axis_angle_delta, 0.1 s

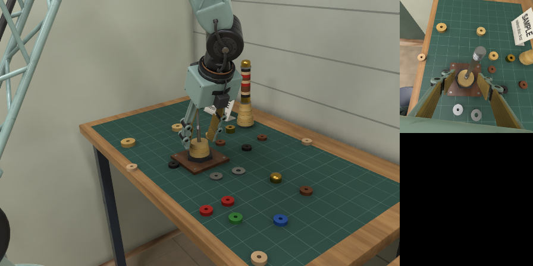R 310 -615 880, 42 -4 -91, -9 -100 0, 74. Camera -501 -74 1343, 75 -50 -42, -57 -82 -4

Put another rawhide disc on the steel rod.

position: 0.0 0.0 0.0; gripper: 7.4
